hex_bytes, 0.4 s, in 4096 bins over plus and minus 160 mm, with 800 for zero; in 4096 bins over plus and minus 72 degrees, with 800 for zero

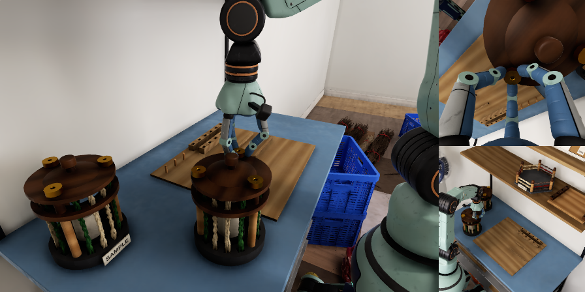R 40 268 490, 0 100 0, -99 0 15, 20, tips 0 -18 146, 17 8 146, -14 9 146. Base. Camera 1258, 0 47 88, 100 0 0

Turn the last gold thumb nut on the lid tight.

7FE8028047FF802D86F618008008007F480D7FF800800800800800800
